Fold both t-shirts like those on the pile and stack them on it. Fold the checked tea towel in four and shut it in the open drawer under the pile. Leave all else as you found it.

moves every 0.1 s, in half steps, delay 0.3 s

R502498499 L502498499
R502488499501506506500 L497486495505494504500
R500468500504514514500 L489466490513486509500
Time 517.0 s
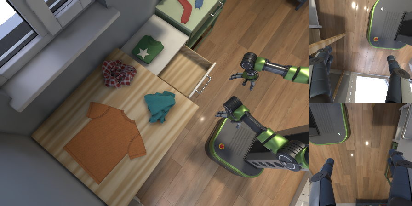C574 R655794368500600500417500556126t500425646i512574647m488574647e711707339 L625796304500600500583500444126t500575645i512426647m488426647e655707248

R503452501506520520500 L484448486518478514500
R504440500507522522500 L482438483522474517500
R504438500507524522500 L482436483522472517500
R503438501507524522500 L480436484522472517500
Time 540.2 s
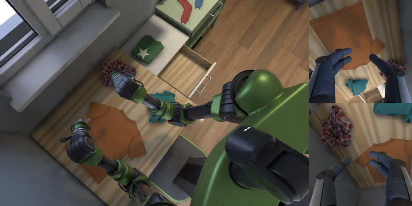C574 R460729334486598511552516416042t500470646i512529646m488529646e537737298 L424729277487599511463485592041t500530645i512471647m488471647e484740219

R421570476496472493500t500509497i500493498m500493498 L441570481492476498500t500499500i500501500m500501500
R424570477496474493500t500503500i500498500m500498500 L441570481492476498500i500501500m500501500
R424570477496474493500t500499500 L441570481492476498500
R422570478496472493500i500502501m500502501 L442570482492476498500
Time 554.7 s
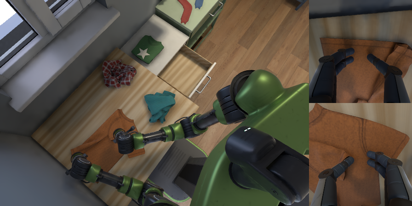C574 R465783273508600494566490425030t500476645i512523647m488523647e554742284 L412783240502599484431512571030t500524646i512477647m488477647e502744204

R518442498 L518442498
R521440503501502502500 L521440499501504502500
R526440507502504503500 L521440499501506502500
R529440512502506503500 L523440500504508502500
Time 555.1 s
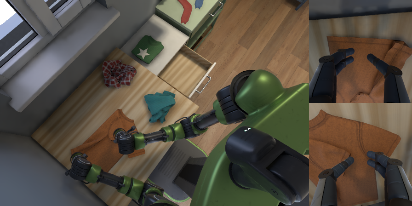C574 R466776272508600494566490425030t500476645i512523647m488523647e554742284 L414776240501599484431512571030t500524646i512477647m488477647e502745204

R533440515503506505500 L523440502504510502500
R534440517505506504500 L523440502503510505500
R534440517505506504500 L522440501503510505500
R532440518505506504500 L523438500503510505500
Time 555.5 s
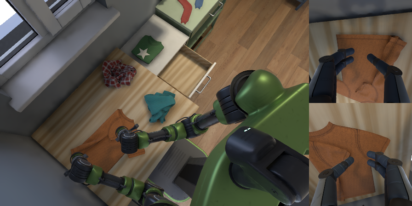C574 R470766273506600495564492424030t500476645i512523647m488523647e555742284 L417766239499599486433510574030t500524646i512477647m488477647e502745204

R533440519503506505500 L523438500504510502500
R533440519503506505500 L523438500502510503500
R532444518505506504500 L522444501502508503500
R524462511 L515460502
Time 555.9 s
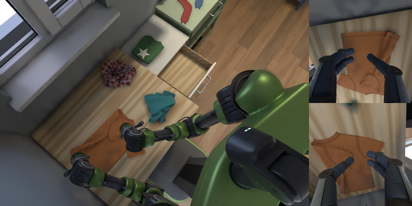C574 R476755277502600498561497421030t500476645i512523647m488523647e556743284 L421755240496599488438506578030t500524646i512477647m488477647e502745204

R513480506
R506494501500502500500
hold
hold
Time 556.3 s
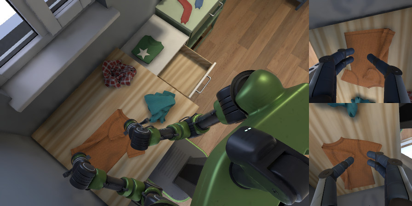C574 R480747279500600500559500419030t500476645i512523647m488523647e557743284 L424747240493599490441504581030t500524646i512477647m488477647e500744205

R502500499 L493500507494514506500t500499500
R501502497 L481500514489526512500t500496499i500503499m500503499
R501504494 L472498522485536517500t500498500i500502500m500502500
R501504494500502500500 L469498526483536518500t500495499i500504499m500504499
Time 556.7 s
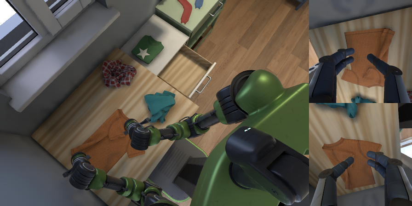C574 R481746279500600500558500419030t500476645i512523647m488523647e557743284 L424746240493599490441505581030t500524646i512477647m488477647e500744205

R501504494 L470496528482536521500t500501500i500499500m500499500
R501502494 L470496528482536521500t500501500i500500501m500500501
R503502493 L471494530484538520500i500499501m500499501
R503502493500502500500 L472494531483538518500
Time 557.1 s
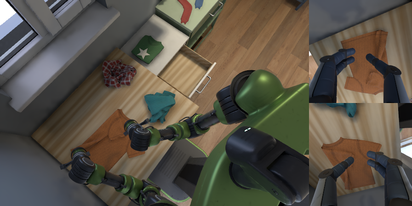C574 R480747279500600500558500419030t500476645i512523647m488523647e557743284 L419746243483597484456507589025t500522645i512479646m488479646e498744207

R503504493 L472492534483538518500
R503504493 L473492536482536521500
R502504492498502501500 L474490538484536520500
L475488539484536520500
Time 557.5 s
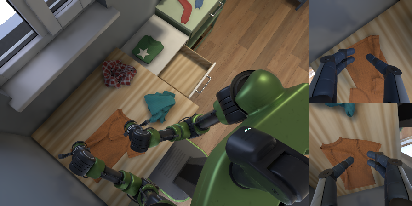C574 R480748277500600500557500418030t500476645i512523647m488523647e557743284 L413746249466592479478514597026t500522645i512479647m488478647e496744209

R501502494 L477488538484536520500
R501502494 L478488540482536521500
R503504493500502500500 L479488542482538521500
R503502493 L480486543482538521500
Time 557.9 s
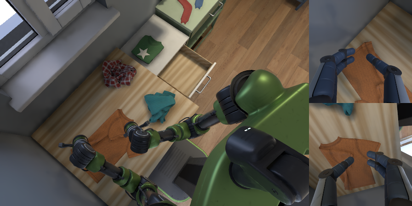C574 R480748276500600499556499417030t500476645i512523647m488523647e557743284 L407744256451584479498523597026t500522645i512479647m488478647e494743211

R503502493 L480484543482536521500
R501502494 L483484544482536521500
R501504494500502500500 L484484546484536520500
R501504494 L485486545484536520500
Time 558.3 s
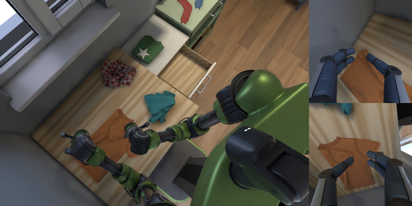C574 R480749275500600499556499417030t500476645i512523647m488523647e557743284 L403742263436575483516534593026t500522645i512479647m488478647e492743213

R503504493 L485484545482536521500
R503502493500502500500 L487484543482536521500
R503502493 L490484544482536521500
R501502494 L490484544482536521500
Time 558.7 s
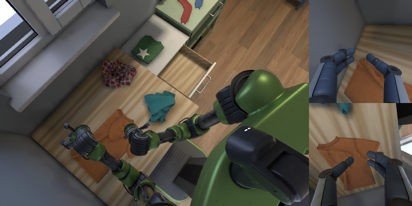C574 R480750274500600499555499416030t500476645i512523647m488523647e557743283 L399739271425565491530546583026t500522645i512479647m488478647e491742215

R501504494498502501500 L492484543481534522500
R501504494 L493484542481534522500
R503504493 L495484541481534522500
R503502493 L495486541481536522500
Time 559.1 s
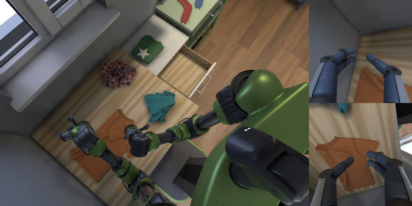C574 R480750273500600499554499416030t500476645i512523647m488523647e557743283 L397736279416555502540559569026t500522645i512479647m488478647e490742217

R503502493500502500500 L496486538479534520500
R503502493 L496488535479534520500
R502502492 L497488533479534520500
R502502492500502500500 L497492530479534520500
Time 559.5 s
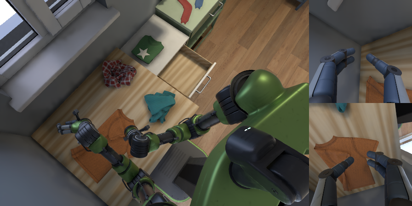C574 R480751272500600498554499416030t500476645i512523647m488523647e557743283 L395734287411544514545573552026t500522645i512479647m488478647e490742219

R501504494 L496492528477534519500
R501504494 L498494527477534519500
R501504494 L500494526477534519500
R503504493500502500500 L502496525477532519500
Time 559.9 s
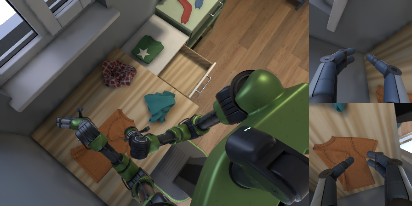C574 R480752271500600498552499415030t500476645i512523647m488523647e557743283 L394732293411536527544583533026t500522645i512479647m488478647e489741220

R503502493 L503496524477532519500
R503502493 L504498521478532518500
L504498514484522512500
hold
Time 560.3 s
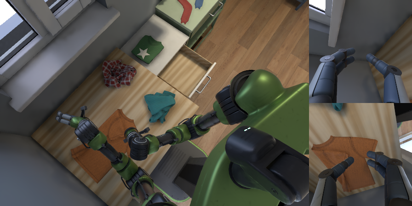C574 R480753270500600498552499414030t500476645i512523647m488523647e557743283 L394731298414531540538592512026t500522645i512479647m488478647e488741221

R502500499
L503498501
hold
L503498501500502500500
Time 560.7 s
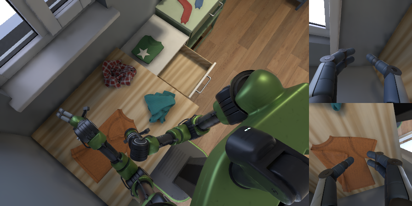C574 R480753269500600498551499414030t500476645i512523647m488523647e557743282 L394731301417529548532595500026t500522645i512479647m488478647e488741221

R502500499501502502500 L504498507493512507500
R502502496 L507498515484524512500
R503502493 L509500518479530515500
R503504493 L510502520477534517500
R503504493498502501500 L512504519476534518500
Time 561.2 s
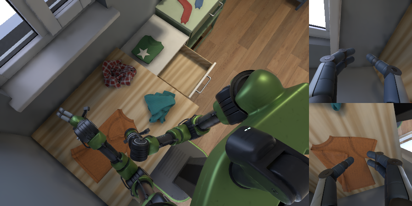C574 R480753269500600499551499414030t500476645i512523647m488523647e557743282 L394731301418528550530595496026t500522645i512479647m488478647e488741221

R501504494 L513506518476534518500
R503502493 L515506517475534516500
R503502493500502500500 L517508515475534516500
R503502493 L516510514475534516500
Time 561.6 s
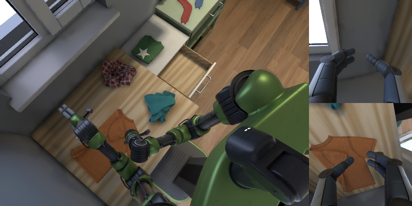C574 R480754268499600498550499414030t500476645i512523647m488523647e557743282 L396732305427528562518596478026t500522645i512479647m488478647e488741221

R501504494 L517512513475534516500
R501504494 L518512510475534516500
R503504493500502500500 L519512507475534516500
R503502493 L518514505475532513500
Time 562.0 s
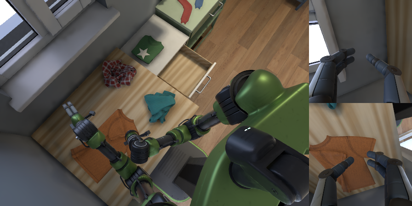C574 R480755267499600498549499413030t500476645i512523647m488523647e557743282 L399734308438532572502592461026t500522645i512479647m488478647e487741221

R503502493 L518518503474532514500
R503502493501502502500 L517520501474532514500
R503504493 L518520498474534514500
R503504493 L517522497472534513500
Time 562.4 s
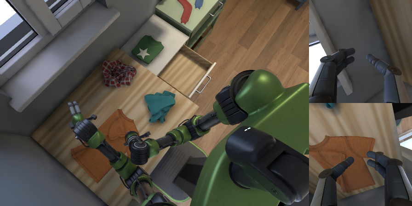C574 R480755266499600498549499413030t500476645i512523647m488523647e557743282 L402736310450538578485585449026t500522645i512479647m488478647e487741222

R503504493500502500500 L517522494472532513500
R503504493 L516524492471532511500
L517524489471532511500
R501502494500502500500 L515526486471532511500
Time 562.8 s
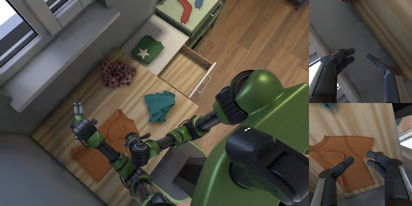C574 R480756265499600499548500412030t500476645i512523647m488523647e558743282 L405741309463548580467573441026t500522645i512479647m488478647e487741222

R503502493 L513528483471532511500
R503504493 L512530481469532510500
R503504493501502502500 L510530475469532510500
R503504493 L507530470468530509500
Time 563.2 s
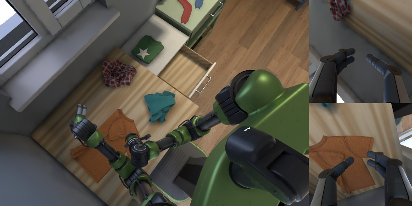C574 R480757264499600499547499412030t500476645i512523647m488523647e558743282 L408746307475559577450560437026t500522645i512479647m488478647e486740222

R503504493 L501530464468528509500
R503504493 L494530457466528510500
R503502493498502501500 L489532448465526508500
R503502493 L483532440464526506500
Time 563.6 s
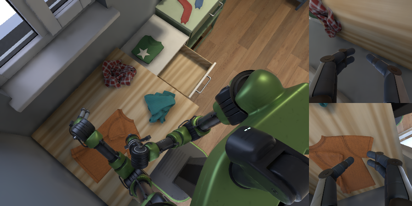C574 R481758263498600499546500411030t500476645i512523647m488523647e558743281 L409752303485572568435544439026t500522645i512479647m488478647e486740222

R503502493500502500500 L481532432464524506500
R501504494 L477530425463524504500
R501504494500502500500 L475530419461522506500
R502504496 L474528413460520504500
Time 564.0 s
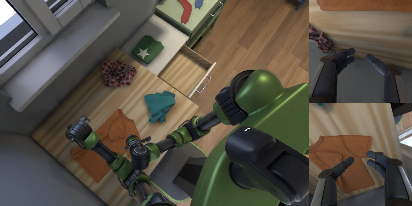C574 R481758262498600499545500411030t500476645i512523647m488523647e558743281 L407758293491584553423529442026t500522645i512479647m488478647e485740221

R504504495501502502500 L474528410459520502500
R504502495 L474524405460520499500
R503502493501502502500 L474522403458518498500
R503502493 L475518400458518498500
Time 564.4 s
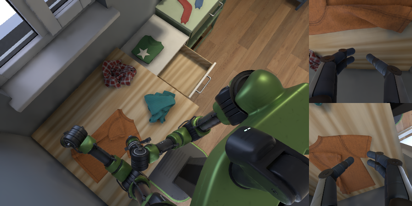C574 R481759261498600499544500410030t500476645i512523647m488523647e558743281 L402764278495594533415514449026t500522645i512479647m488478647e484740220

R503504493 L478516405460516497500
L486510433472512496500
L495504465
hold
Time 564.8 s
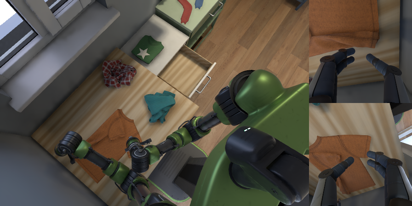C574 R481760260497600499543501410030t500476645i512523647m488523647e558743281 L397768260499600509410503457026t500522645i512479647m488478647e482740219

hold
hold
hold
hold
L504514500
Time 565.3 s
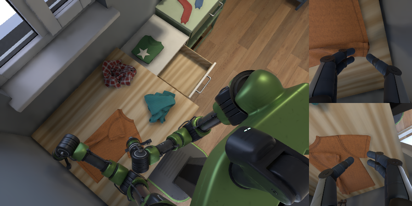C574 R481760259497600499543501410030t500476645i512523647m488523647e558743281 L395769254500600500408500460026t500522645i512479647m488478647e482740218

L507530500
L509542499
L507540500
L506536499
L504530500
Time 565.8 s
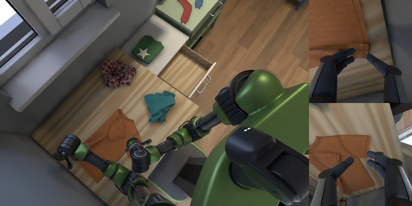C574 R481760259497600499543501410030t500476645i512523647m488523647e558743281 L396772254500600500408500460026t500522645i512479647m488478647e482740217

L504524500
L503520501
hold
L503506501
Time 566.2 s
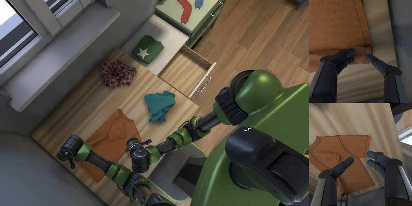C574 R481760259497600499543501410030t500476645i512523647m488523647e558743281 L397779254500600500408500460026t500522645i512479647m488478647e484741216

hold
hold
hold
hold
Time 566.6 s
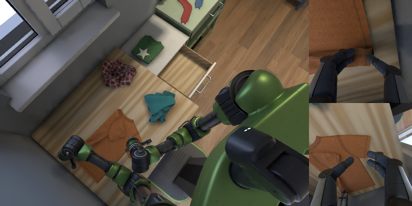C574 R481760259497600499543501410030t500476645i512523647m488523647e558743281 L397781254500600500408500460026t500522645i512479647m488478647e485741216

hold
L503500501
L503502501
L502504499
L502504499
L502504499
L503504501
L503504501
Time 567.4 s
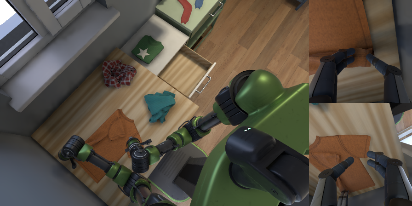C574 R481760259497600499543501410030t500476645i512523647m488523647e558743281 L397782254500600500408500460026t500522645i512479647m488478647e485741216

L503504501
L503504501t500498501i500502500m500503500
L503504501t500494498i500505498m500506498
Lt500488496i500511497m500511497
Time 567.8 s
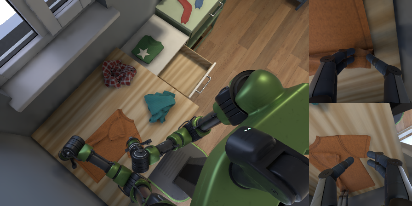C574 R481760259497600499543501410030t500476645i512523647m488523647e558743281 L397783254500600500408500460026t500522645i512479647m488478647e485741216

L503502501t500485494i500513496m500513496
L503502501t500491497i500508498m500508498
L503504501t500498500i500503500m500503500
L503504501t500503502i500499501m500499501
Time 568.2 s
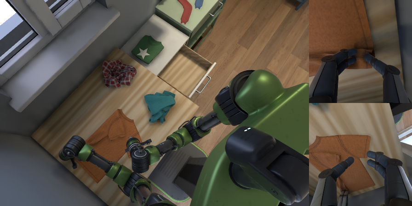C574 R481760259497600499543501410030t500476645i512523647m488523647e558743281 L397784254500600500408500460012t500515643i512485645m488485645e485741216

L502504499t500504503i500498502
L502504499t500504502m500498501
Lt500503502i500498501
L503502501t500503502i500498501m500497502
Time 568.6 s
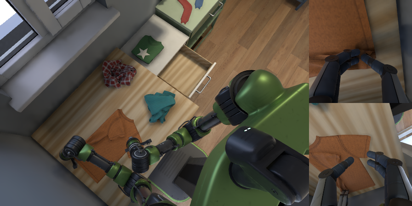C574 R481760259497600499543501410030t500476645i512523647m488523647e558743281 L397785254500600500408500460003t500510642i512490644m488490644e486741215

hold
Lt500503501
Li500497501m500496501
Lt500504501i500496501m500495501
Lt500505502i500495501m500494502
Lt500502502i500497501m500496502
L504502500t500502502m500496502
Lt500499501i500502501m500500502
L506504501t500497501i500504501m500502502
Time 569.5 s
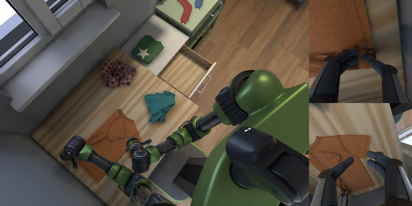C574 R481760259497600499543501410030t500476645i512523647m488523647e558743281 L397785254500600500408500460009t500514645i512486646m488488645e486741215

L506502501t500496500m500503501
Lt500495500i500505500m500504500
Lt500495500i500506500m500505500
Lt500495500i500506499
Lt500495500i500506499m500504500
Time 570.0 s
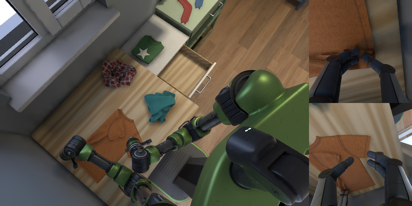C574 R481760259497600499543501410030t500476645i512523647m488523647e558743281 L397784254500600500408500460003t500511645i512489647m488491646e486741215

Lt500494500i500506500m500505500
Lt500499500m500506500
L503502501i500505500
Lt500491496i500506497m500506497
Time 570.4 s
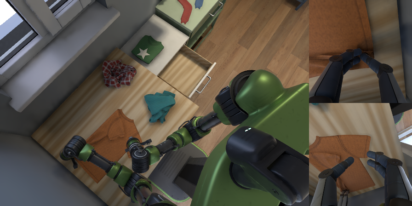C574 R481760259497600499543501410030t500476645i512523647m488523647e558743281 L397784254500600500408500460000t500508646i512494647m488493647e486741215

Lt500481491i500513493m500512494
L502502499t500472484i500520488m500519489
Lt500471482i500521487m500520488
Li500521488m500519489
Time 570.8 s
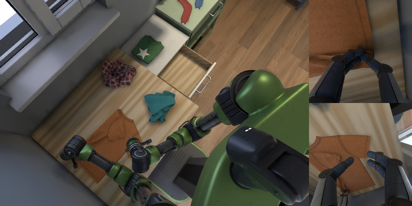C574 R481760260497600499543501410030t500476645i512523647m488523647e558743281 L397784254500600500408500460000t500508647i512496648m488496648e486741215

Lt500475484
L503502501
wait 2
L504500500
L504502500
hold
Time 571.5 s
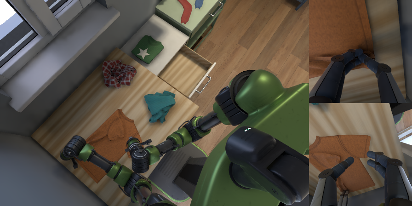C574 R481760259497600499543501410030t500476645i512523647m488523647e558743281 L397785254500600500408500460000t500503645i512497647m488499645e486741215

L503502501
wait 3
L504494500
L508490497
L508486495
L508484495
L508482495
L508482495
